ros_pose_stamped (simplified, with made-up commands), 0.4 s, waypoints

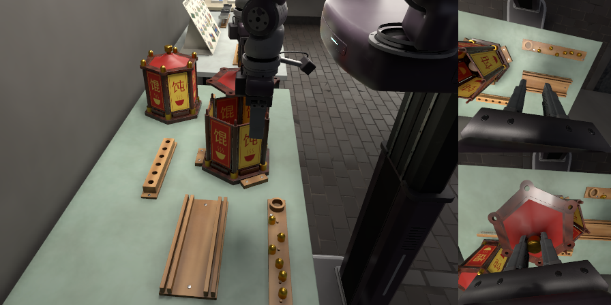R 328 -167 291, 1 0 -100, -21 98 0, 27. L 296 145 281, 0 0 -100, 3 100 0, 35. Base. Camera 324 734 646, 4 -80 -59, -100 -6 1
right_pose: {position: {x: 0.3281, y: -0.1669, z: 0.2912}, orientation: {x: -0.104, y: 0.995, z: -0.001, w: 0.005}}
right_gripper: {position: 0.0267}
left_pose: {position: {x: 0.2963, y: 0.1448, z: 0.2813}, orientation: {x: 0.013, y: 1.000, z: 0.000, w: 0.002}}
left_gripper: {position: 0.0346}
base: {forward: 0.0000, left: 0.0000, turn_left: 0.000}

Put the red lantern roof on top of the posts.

right_pose: {position: {x: 0.3394, y: -0.1079, z: 0.2827}, orientation: {x: -0.226, y: 0.974, z: 0.004, w: 0.004}}
right_gripper: {position: 0.0004}
left_pose: {position: {x: 0.2961, y: 0.1452, z: 0.2810}, orientation: {x: 0.014, y: 1.000, z: 0.000, w: 0.002}}
base: {forward: -0.0001, left: 0.0002, turn_left: 0.000}
